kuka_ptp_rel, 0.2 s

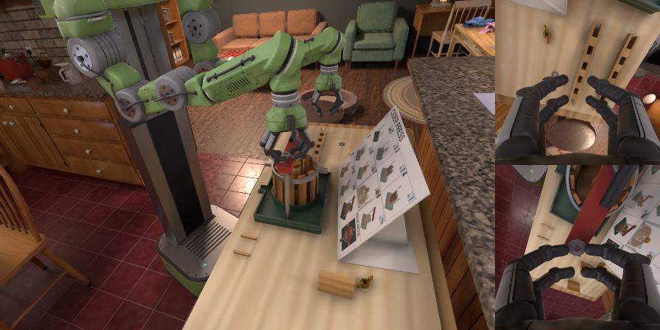R joints -16 34 60 19 120 145 87, 627 -53 268, 4 -3 -100, 64 77 0, 20, tips 18 -18 131, 18 18 131, -18 12 128, -18 -12 128. L joints 24 -1 84 29 57 -144 68, 508 389 193, 0 0 -100, -81 -58 0, 28, tips 18 22 146, 18 -22 146, -18 -22 146, -18 22 146. Torso joints 720. Base. Camera 956 -526 668, -58 58 -58, 75 65 -11

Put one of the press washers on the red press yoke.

R: PTP_REL {A1 -0.05, A2 -0.04, A3 -0.56, A4 0.42, A5 0.29, A6 -0.36, A7 0.34}
R: GRIP(4.8)
